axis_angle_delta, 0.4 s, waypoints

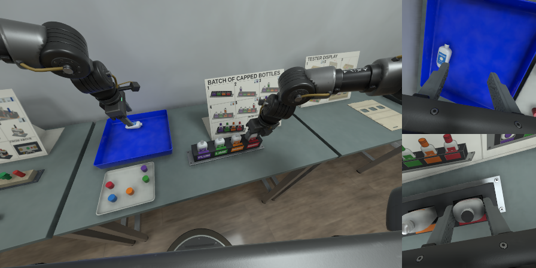R 526 -273 81, 27 5 -96, 18 -98 0, 45. L 576 261 183, 34 0 -94, -92 -20 -33, 62. Base. Camera 129 -6 543, 67 -5 -74, -7 -100 0

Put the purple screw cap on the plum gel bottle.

right position: -0.1 0.0 0.3; rotation: 0.08 -0.18 0.98 0.5; gripper: 6.2
left position: 0.0 0.0 0.0
base: 0.0 0.0 0.0
